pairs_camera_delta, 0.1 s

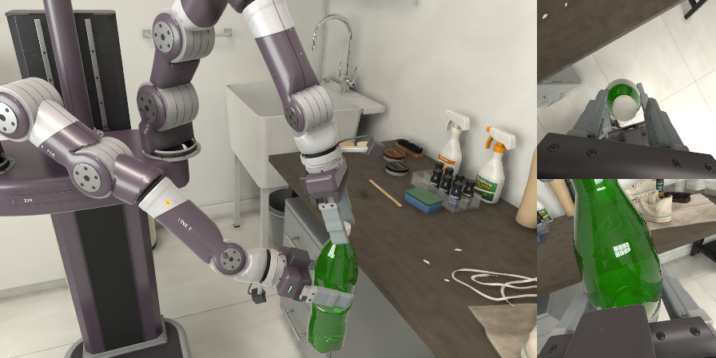R 134 202 780, 93 27 24, 10 45 -89, 82. L 133 87 717, 31 89 33, -34 42 -84, 52. Camera 1368, 3 -89 -45

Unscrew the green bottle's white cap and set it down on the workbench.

R: position x=+0 y=-2 z=-1 rotation rx=+0.0 ry=+0.1 rz=-0.2 grip=-9 | L: position x=-1 y=-1 z=+1 rotation rx=+0.2 ry=-0.4 rz=+0.7
